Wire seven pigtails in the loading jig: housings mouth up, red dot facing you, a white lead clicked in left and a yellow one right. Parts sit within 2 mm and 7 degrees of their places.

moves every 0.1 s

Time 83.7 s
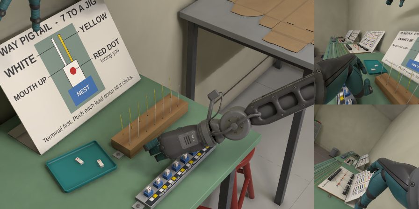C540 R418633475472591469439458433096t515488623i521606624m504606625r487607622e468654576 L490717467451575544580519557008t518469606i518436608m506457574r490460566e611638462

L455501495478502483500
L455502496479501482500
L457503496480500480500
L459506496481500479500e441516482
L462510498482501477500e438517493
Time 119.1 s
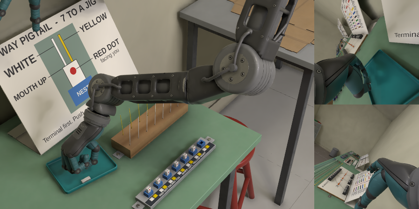C540 R418632475472591469439458433096t515488623i521606624m504606625r487607622e468654576 L447728457514596477585500552000t517463607i519447608m507457573r490460566e537642446

Lt500495500e498498497
Lt500495500
Lt500496500
Lt501498498i501503498r500500499
Lm500500498r500500497
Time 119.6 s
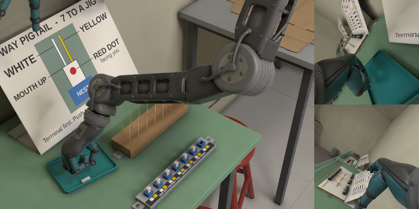C540 R418632475472591469439458433096t515488623i521606624m504606625r487607622e468654576 L447728456514596477585500553000t518460607i519448608m507456574r490460566e537642445

L500500499497500498500t500502499i500500499r500500498
L501499498492499495500t499508500i498491500m499500500
L501498496487498491500t499513500i497483500m500500502r500500502
L502499495484498489500t500514500i498484500
L502499494482498488500m500500501
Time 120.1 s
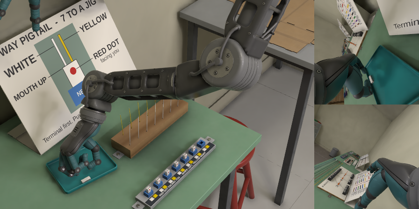C540 R418632475472591469439458433096t515488623i521606624m504606625r487607622e468654576 L449727454526588461584500555014t517473606i517433608m507456574r490460566e531642450

L503499495482498488500t500504500
L502499496485499490500
L501500497489499492500
L501500497494499496500
hold
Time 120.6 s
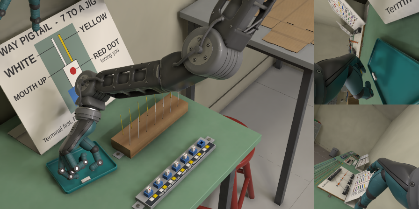C540 R418632475472591469439458433096t515488623i521606624m504606625r487607622e468654576 L450726451538574445582500557017t517475606i517431608m506456574r490460566e523642459

hold
hold
hold
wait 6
L498506501
L497511502500499500500
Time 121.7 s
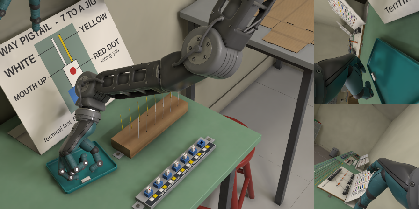C540 R418632475472591469439458433096t515488623i521606624m504606625r487607622e468654576 L449728451538575445582500557017t517475606i517431608m506456574r490460566e522642460

L498512502
L499510501
L500508499
L499507500500500500500
L499505500
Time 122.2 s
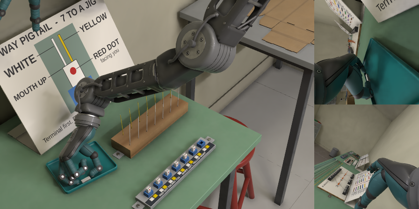C540 R418632475472591469439458433096t515488623i521606624m504606625r487607622e468654576 L449733452539574445582500558017t517475606i517431608m506456574r490460566e520642465

L500502500
hold
hold
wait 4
L500501500
hold
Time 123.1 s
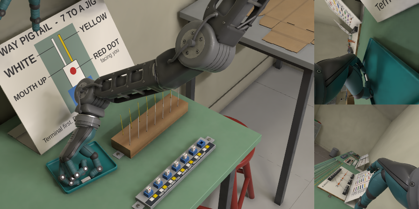C540 R418632475472591469439458433096t515488623i521606624m504606625r487607622e468654576 L449733452538574445582500558017t517475606i517431608m506456574r490460566e520642466

hold
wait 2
L500501500t501495500i501505500
hold
hold
L501500501t500498500i500505500
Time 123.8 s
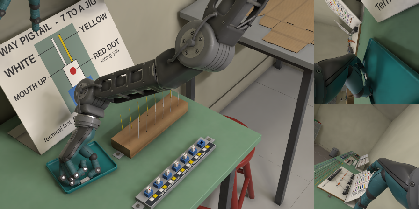C540 R418632475472591469439458433096t515488623i521606624m504606625r487607622e468654576 L449733452538575445582500558011t517471606i518435608m506456574r490460566e519642466

Lt500501500i500502500
Li500502499r500500499
Lt500498498i500503498m500500497r500500497
Lt500499499i500501499
Lt500497499i500502499m500500497r500500497
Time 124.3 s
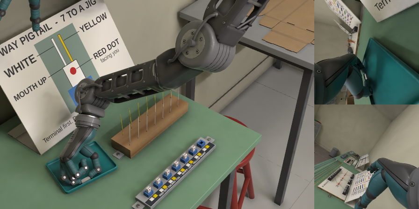C540 R418632475472591469439458433096t515488623i521606624m504606625r487607622e468654576 L449733452538575445582500558010t517471606i518436607m506456571r490460563e520642466

Li500503500m500500497r500500497
Lm500500497
Lm500500497r500499498
Lr500499498
L500501499
hold
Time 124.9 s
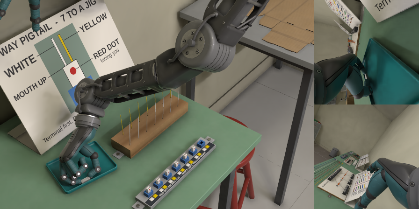C540 R418632475472591469439458433096t515488623i521606624m504606625r487607622e468654576 L449733452538575445582500558009t517471606i518436608m506456568r490459560e520642466

hold
L500499500t501497498i501504498m500499499
L500497500i501505498m500499498r500499498
L500495500m500500497
L500495500t499499499i500503499m500500498
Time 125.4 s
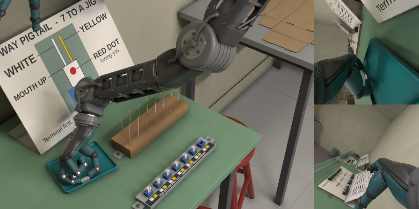C540 R418633475472591469439458433096t515488623i521606624m504606625r487607622e468654576 L449732452538575445582500557010t518471606i518436608m506456566r490458558e520642465

L501496499t499499499m500501500r500500501
Lm500500501
L500500499t500499499m500500502
hold
hold
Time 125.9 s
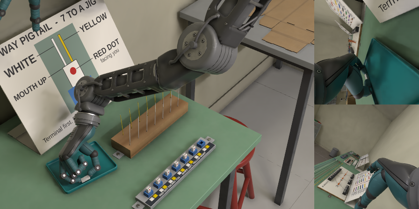C540 R418632475472591469439458433096t515488623i521606624m504606625r487607622e468654576 L449731452538575445582500558010t518471606i518436608m506456566r490458559e520642464

hold
hold
L499498504504500503500
L498496507510500507500
L498496507515500511500
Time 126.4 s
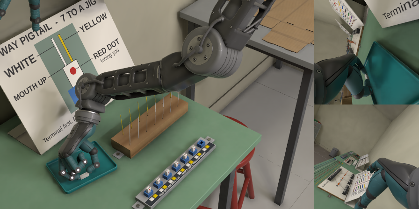C540 R418632475472591469439458433096t515488623i521606624m504606625r487607622e468654576 L448730454534581452582500558010t518471606i518436608m506456567r490458559e523642461

L498497506518501512500
L498498507519501513500
L498498506520502513500
L499499505520502514500e527499475
L499499504519502514500
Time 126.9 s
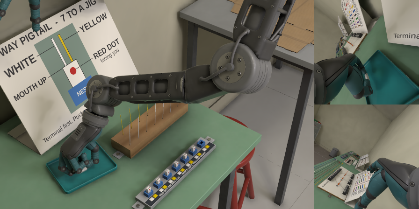C540 R418633475472591469439458433096t515488623i521606624m504606625r487607622e468654576 L446730458512598482584500555010t518471606i518436608m506456567r490458559e536643448

L499500504519502514500t500498499i501504498m500500499
L499501505520503513500r500500499
L499501504520503513500
L498502503520503513500m500500499
L499503504520503512500
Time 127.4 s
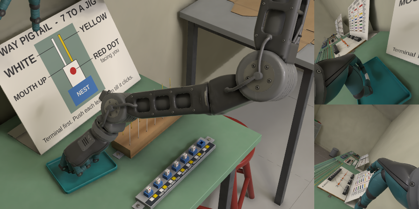C540 R418632475472591469439458433096t515488623i521606624m504606625r487607622e468654576 L445731462490598517586500550010t518471607i518436607m506456565r490458558e547643441

L499504503520503512500t500497498e511496491
L499504503518502511500m500499499r500500499
L499504501515502509500
L499504502509501506500
L499504501504501503500t499499499i500503499
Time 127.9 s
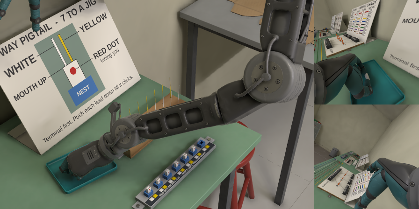C540 R418632475472591469439458433096t515488623i521606624m504606625r487607622e468654576 L444732464478589540588500547010t518471606i518436607m506455564r490458557e551642438

Lm500501501r500500501
Lm500501502r500500502
L500501500t500499499
L500501500
hold
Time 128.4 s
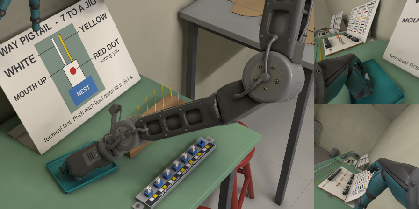C540 R418633475472591469439458433096t515488623i521606624m504606625r487607622e468654576 L444733464478588541588500547010t518471607i518436608m506456566r490458559e550642439

hold
hold
Li500501500
Lt500501500i500499500
Lt500504500i500497500
Lt499505501i499495500
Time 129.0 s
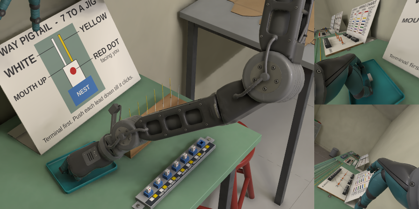C540 R418632475472591469439458433096t515488623i521606624m504606625r487607622e468654576 L444733464478588541588500547013t518473606i518435608m506456566r490458559e550642439

Lt499504500m500501504r500501503
Lm500500506r500501505
Li500499500m500500506r500501505
Lm500500504r500501504
hold
hold
